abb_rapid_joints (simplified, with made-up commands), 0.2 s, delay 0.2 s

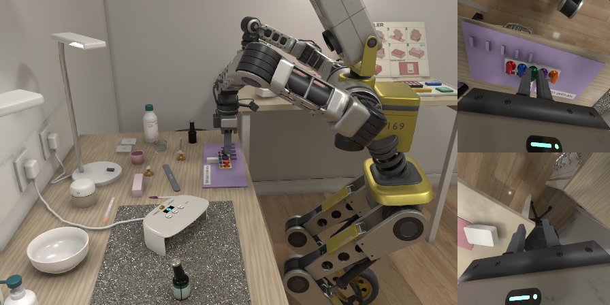R joints 100 72 -73 102 -81 115 -117, 386 -376 918, 0 0 -100, 50 86 0, 35. L joints 122 15 -122 100 119 -65 84, 411 38 801, 1 0 -100, -23 97 0, 12. Torso joints 222. Base. Camera 240 1172 1314, 13 -90 -42, -99 -15 0
T_ROB_R: MoveAbsJ [100.2,72.2,-73.0,102.2,-80.5,115.1,-117.2], v10, fine, tool0;
T_ROB_R: g_MoveTo 35.0;
T_ROB_L: MoveAbsJ [121.9,14.9,-121.7,100.5,118.8,-65.1,83.6], v10, fine, tool0;
T_ROB_L: g_MoveTo 11.9;
Set_torso [222.5];
Set_base [0.0,0.0,0.0];

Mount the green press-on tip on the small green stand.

T_ROB_R: MoveAbsJ [100.1,72.2,-73.0,102.2,-80.6,115.0,-117.3], v10, fine, tool0;
T_ROB_L: MoveAbsJ [121.7,14.7,-121.7,100.6,118.6,-64.8,83.8], v10, fine, tool0;
T_ROB_L: g_MoveTo 9.8;
